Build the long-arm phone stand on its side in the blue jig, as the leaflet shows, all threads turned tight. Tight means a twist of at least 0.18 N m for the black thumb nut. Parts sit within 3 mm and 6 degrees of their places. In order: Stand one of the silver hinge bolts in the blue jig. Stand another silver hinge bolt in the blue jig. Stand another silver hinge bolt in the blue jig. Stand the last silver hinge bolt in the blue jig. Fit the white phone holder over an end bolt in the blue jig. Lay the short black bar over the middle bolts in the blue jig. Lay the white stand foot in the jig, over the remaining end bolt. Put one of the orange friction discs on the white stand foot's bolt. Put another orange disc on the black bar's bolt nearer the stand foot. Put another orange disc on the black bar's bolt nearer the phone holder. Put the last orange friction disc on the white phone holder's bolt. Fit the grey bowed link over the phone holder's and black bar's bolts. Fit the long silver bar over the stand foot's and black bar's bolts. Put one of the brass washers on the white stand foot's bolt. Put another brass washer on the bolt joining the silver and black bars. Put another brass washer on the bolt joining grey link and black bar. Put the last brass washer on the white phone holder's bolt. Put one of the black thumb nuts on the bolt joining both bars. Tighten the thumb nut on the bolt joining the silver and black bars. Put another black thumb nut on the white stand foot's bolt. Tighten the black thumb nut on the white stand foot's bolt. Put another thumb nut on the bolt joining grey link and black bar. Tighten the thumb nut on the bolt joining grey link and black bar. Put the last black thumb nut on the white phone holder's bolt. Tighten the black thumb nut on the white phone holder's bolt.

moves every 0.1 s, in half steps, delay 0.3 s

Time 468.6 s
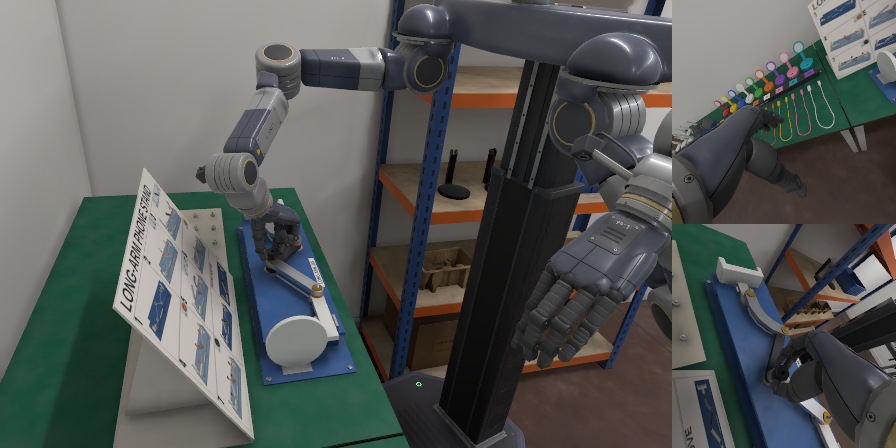C528 R475629462500600500550500587024t516527625i523566626m507566626r490540566l479539560e474548504 L568584355500600500587500550096t515512623i521394624m504394625r487393622l472396602e630596383

R501500501t500503499i500499500m500497499
R501500501500504500500t500510498i500498499m500494498r500500499l500500499
R501500501500538500500t501515497i499496498m499492498r500500497l500500497
R503500503499578501500t501515496i499495498l501500497
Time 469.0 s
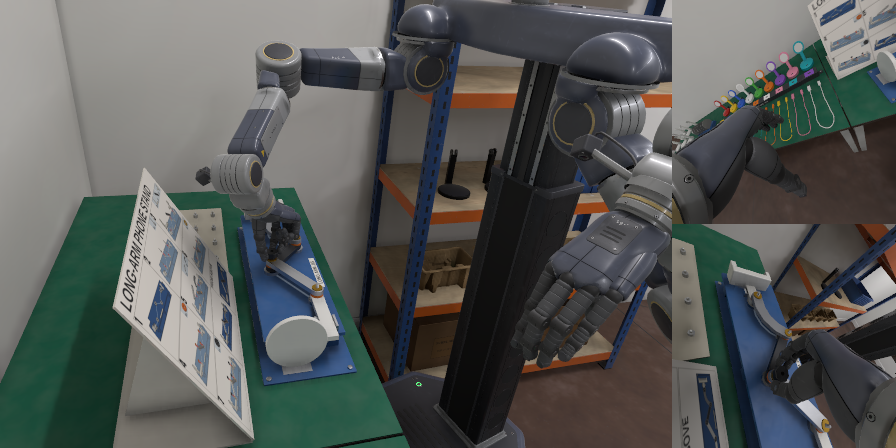C528 R475629462500600500549500587023t515525625i524562626m507565626r490540566l479539560e474548504 L568584355500600500587500550096t515512623i521394624m504394625r487393622l472396602e630596383

R502500504499596501500m499492497r500500497
R500500503499600499500t501513497m500492497r500500497l501501498
R501500501499600499500t501513497i499494499m500491497l500500498
R501500501500600500500t501515496i499494498m500490496r500500497l500500498
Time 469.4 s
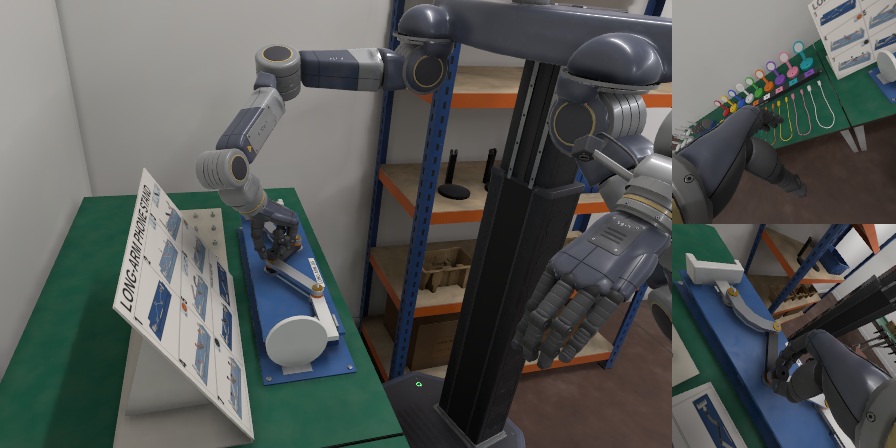C528 R475629462499600500584500554020t515528624i524562625m506564626r490540563l479539557e473551512 L568584355500600500587500550096t515512623i521394624m504394625r487393622l472396602e630596383

R501500501500600500500t501517495i499493498r500500497l500500498
R501500501500598500500l500501498
R500500503500598500500m500490496r500501498l500501498
R500500503500600500500t502517495r500501498l500501498
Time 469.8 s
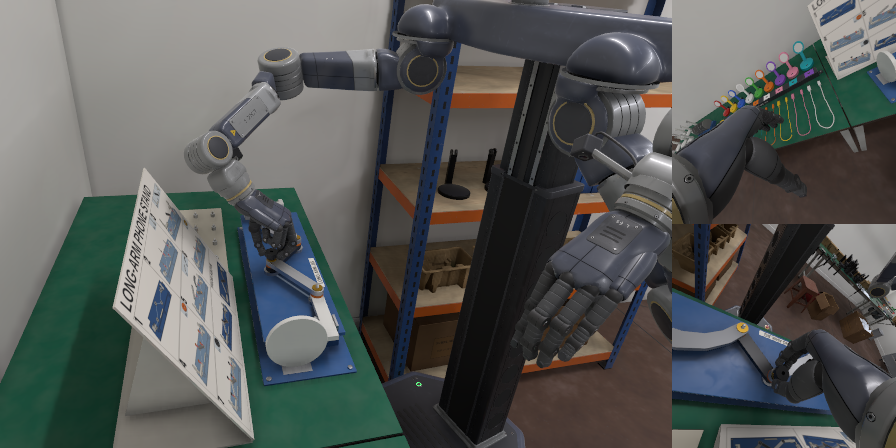C528 R475629462500600500599500489020t515528625i523561625m506564626r490540560l479539554e473553525 L568584355500600500587500550096t515512623i521394624m504394625r487393622l472396602e630596383

R500500503500600503500
R500500503500598503500
R500500503500586500500m499489496r500501499l500501499
R500500503500574500500
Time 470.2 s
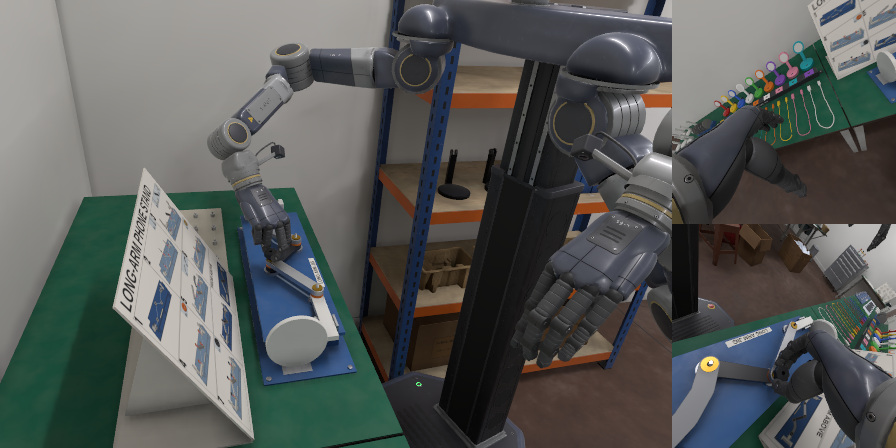C528 R475629461500600500556500417020t515528624i524561625m507564626r490541557l478541552e479552550 L568584355500600500587500550096t515512623i521394624m504394625r487393622l472396602e630596383

R500502503501564501500t502514496i499494498m499491496e488384457
R500500503501534501500t500505499i500498499m500497499
R500500503501500501500t500499500i500501500m500501500r500499501l500499501
R500500503500466500500t500498500i500502500m501502500
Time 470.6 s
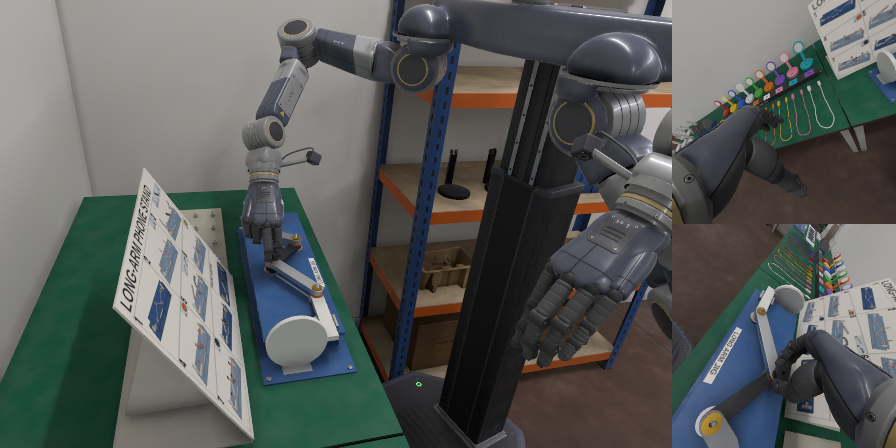C528 R475629461500600500500500400020t515528624i524561625m506564626r490541556l478542551e480534550 L568584356500600500587500550096t515512623i521394624m504394625r487393622l472396602e630596383

R502500504500438500500t500497500i500503500m500503500
R502500504499422501500t500496500i500504500m500504500
R501500501499412501500t500495500i500508500m500506500r500500503l500500502
R500500500500406500500t500498500r500499504l501498503
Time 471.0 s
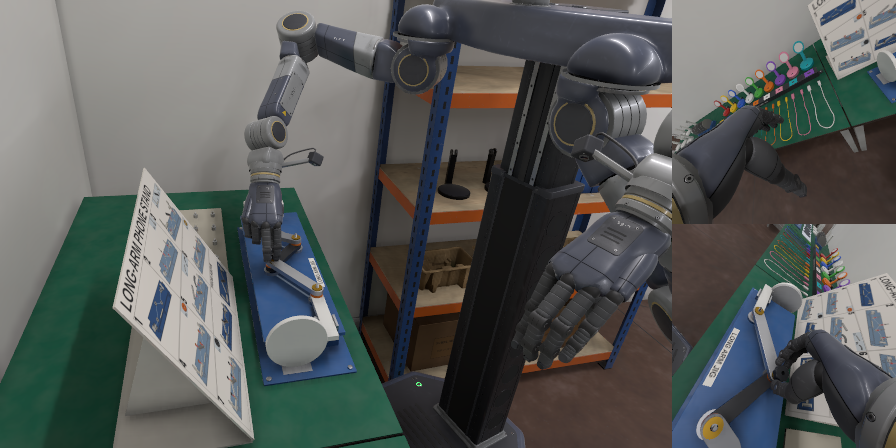C528 R475629461500600501521501402025t516525625i524564625m507566626r491540557l478541552e481543554 L568584356500600500587500550096t515512623i521394624m504394625r487393622l472396602e630596383

R503498500500402500500l501499505
R504498501500402500500m499500499r500500505
R502500504501402501500l500500503
R502500504501402501500r499501503
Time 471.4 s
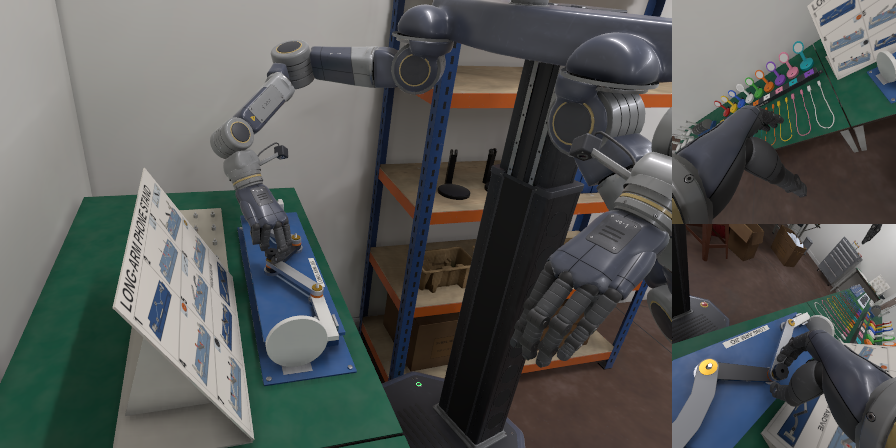C528 R475629462500600500573500432035t515522625i524571625m507572626r491540560l478540554e478552547 L567584355500600500587500550096t515512623i521394624m504394625r487393622l472396602e630596383

R500498503501402501500r500500502l500500502
R501498501500402500500i500499500r500500502
R501500501500404500500
R502500504501404501500t500506500i500495500m500496500
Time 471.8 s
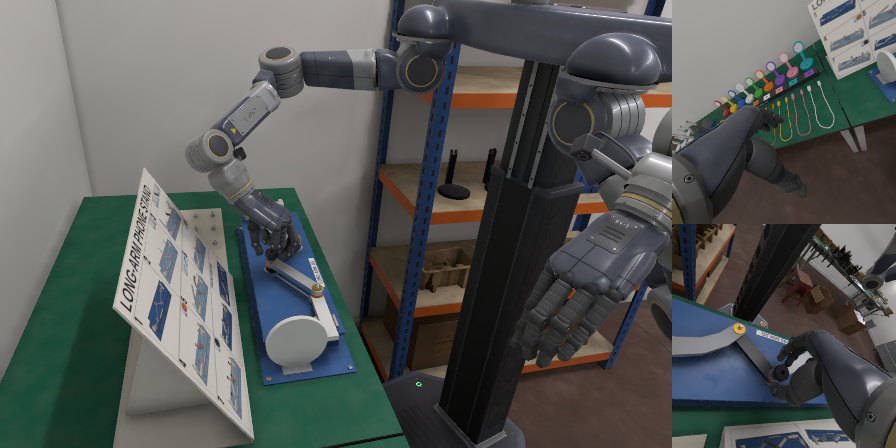C528 R475629462500600499599500510035t515522625i524572625m506571625r490540565l478539558e473552522 L568584355500600500587500550096t515512623i521394624m504394625r487393622l472396602e630596383

R500498503501404501500
R500498503500418500500t500506500i500495500m500496500
R501500501500456500500t499505500i500495500m500496500
Rt499500500i500495500m500496500
